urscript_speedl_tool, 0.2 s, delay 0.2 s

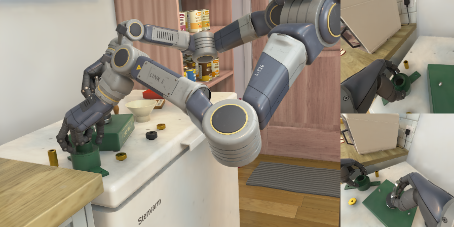R -224 231 1029, 6 89 -45, -99 0 -14, 17, tips 16 30 124, 24 63 125, 6 61 125, -10 43 56, -22 42 51. L -235 293 839, -15 93 32, 91 0 42, 55, tips 15 -12 125, 24 -82 125, 6 -82 125, -10 -40 66, -22 -39 60. Base. Camera 1208, -2 27 96, 100 8 0

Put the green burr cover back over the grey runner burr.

speedl(in_tool([0.000, 0.006, 0.005, 0.00, 0.00, 0.00]), a=5) # right
rq_move(251) # right
set_thumb([0.000, -0.004, 0.000]) # right
set_index([0.000, 0.000, 0.000]) # right
set_middle([0.000, 0.000, 0.000]) # right
set_ring([0.000, 0.000, 0.000]) # right
set_little([0.000, 0.000, 0.000]) # right
speedl(in_tool([0.000, 0.000, 0.000, 0.00, 0.00, 0.00]), a=5) # left
rq_move(109) # left
set_thumb([0.000, 0.000, 0.000]) # left
set_index([0.000, 0.000, 0.000]) # left
set_middle([0.000, 0.000, 0.000]) # left
set_ring([0.000, 0.000, 0.000]) # left
set_little([0.000, 0.000, 0.000]) # left
set_base([0.000, 0.000, 0.00])
